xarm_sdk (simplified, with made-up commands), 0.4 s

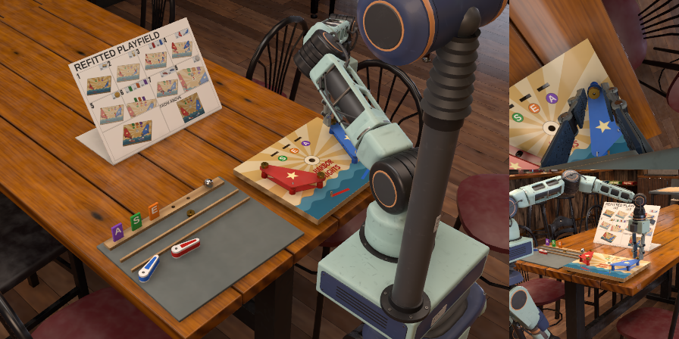R 521 -427 86, 0 0 -100, -25 -97 0, 30. Base. Camera -446 907 1154, 55 -57 -61, -72 -69 0
arm.set_servo_cartesian([521.5, -427.4, 85.9, -179.8, 0.2, -14.6])
arm.set_gripper_position(183)
base.move(0.0, 0.0, 0.0)

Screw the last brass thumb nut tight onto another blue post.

arm.set_servo_cartesian([522.2, -425.2, 99.3, -179.8, 0.3, -13.6])
base.move(-0.1, 0.1, 0.0)
